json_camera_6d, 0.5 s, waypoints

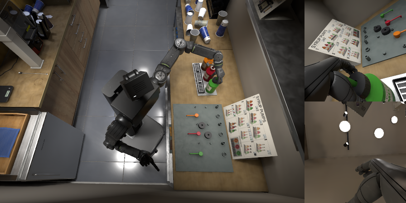R 9 340 837, 54 32 -78, -46 -66 -59, 81, tips 13 -10 103, 18 89 104, 3 90 105, -11 90 102, -24 88 86. L 515 -179 1288, 1 41 91, -45 -81 37, 72, tips 13 6 105, 20 -78 107, 6 -79 106, -9 -34 55, -18 -33 50. Base. Camera 1275, -1 -42 -91
{"right": {"position": [0.009, 0.340, 0.837], "rotation": [0.703, -0.679, 0.211, -0.461, -0.661, -0.592], "gripper": 0.081, "thumb": [0.013, -0.010, 0.103], "index": [0.018, 0.089, 0.104], "middle": [0.003, 0.090, 0.105], "ring": [-0.011, 0.090, 0.102], "little": [-0.024, 0.088, 0.086]}, "left": {"position": [0.515, -0.179, 1.288], "rotation": [-0.894, 0.411, -0.179, -0.448, -0.813, 0.372], "gripper": 0.072, "thumb": [0.013, 0.006, 0.105], "index": [0.020, -0.078, 0.107], "middle": [0.006, -0.079, 0.106], "ring": [-0.009, -0.034, 0.055], "little": [-0.018, -0.033, 0.050]}, "base": [0.000, 0.000, 0.000]}

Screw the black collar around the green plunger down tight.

{"right": {"position": [0.006, 0.340, 0.837], "rotation": [0.703, -0.679, 0.210, -0.461, -0.661, -0.592], "gripper": 0.081, "thumb": [0.013, -0.010, 0.103], "index": [0.018, 0.089, 0.104], "middle": [0.003, 0.090, 0.105], "ring": [-0.011, 0.090, 0.102], "little": [-0.024, 0.088, 0.086]}, "left": {"position": [0.515, -0.178, 1.286], "rotation": [-0.013, 0.909, -0.416, -1.000, -0.008, 0.014], "gripper": 0.077, "thumb": [0.013, 0.006, 0.105], "index": [0.020, -0.084, 0.106], "middle": [0.006, -0.084, 0.106], "ring": [-0.008, -0.033, 0.056], "little": [-0.018, -0.033, 0.050]}, "base": [0.000, 0.000, 0.000]}
